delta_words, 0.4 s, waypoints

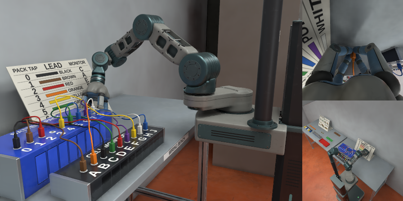R -231 313 997, -5 82 -57, 65 -41 -65, 6, tips 0 -12 155, 14 0 156, 0 13 156, -11 0 155. Base. Camera 360, 0 23 97, 100 1 0

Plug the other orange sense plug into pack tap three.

R up 21 away 4 tipaway 0 close 6t500518489i471500480m500471480r527500481 B500500501
